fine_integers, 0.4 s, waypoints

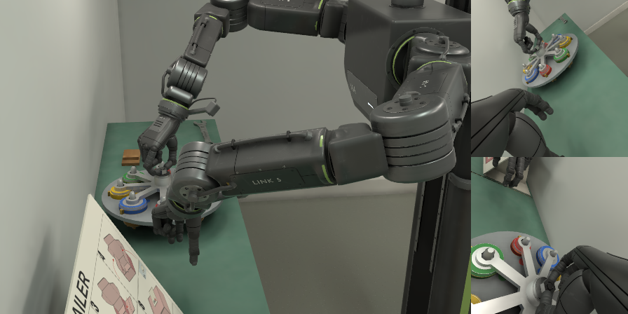R 538 -1 884, -2 -2 -100, 74 67 -2, 6, tips 14 27 90, 15 53 92, 5 37 58, -9 34 52, -18 33 47. L 508 282 877, 0 0 -100, -34 94 0, 62, tips 13 -2 105, 20 -77 106, 5 -77 105, -9 -34 55, -18 -33 50. Base. Camera 539 1175 1419, -12 -91 -39, -99 13 1
53849,-132,88399,-12728,-28646,374,561,1436,2651,8957,1471,5267,9180,543,3676,5799,-856,3356,5211,-1761,3324,4719,50758,28198,87723,5454,-30911,-46,6233,1295,-182,10467,2012,-7669,10573,517,-7680,10533,-864,-3427,5546,-1772,-3277,4994,0,0,0

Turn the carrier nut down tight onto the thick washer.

53710,-74,88517,-24861,-19230,-35,0,1543,3236,8702,1598,4407,8819,543,3676,5499,-856,3356,5011,-1761,3324,4519,50672,28154,87759,5452,-30919,-59,6254,1303,-198,10467,2015,-7664,10576,518,-7728,10566,-873,-3417,5484,-1818,-3306,4912,-6,-6,1
